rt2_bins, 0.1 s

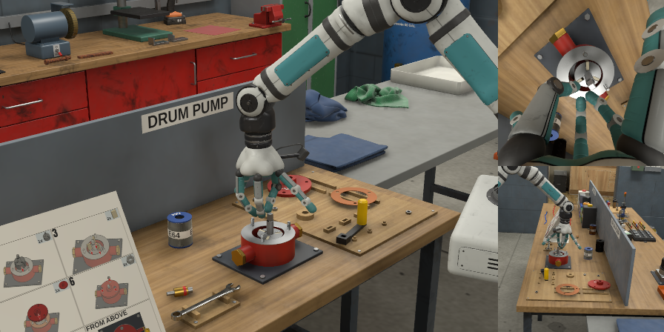R 603 27 954, -7 2 -100, 32 95 0, 16, tips 0 -16 147, 113 -37 129, 9 13 147, -10 13 147, -111 -36 131. Base. Camera -1 1384 1613, 40 -85 -35, -91 -42 -1

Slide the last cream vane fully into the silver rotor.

0 128 128 133 128 128 128 229 128 128 128 128 128 128 128 128 128 128 128 128 128 128 128 128 128 128
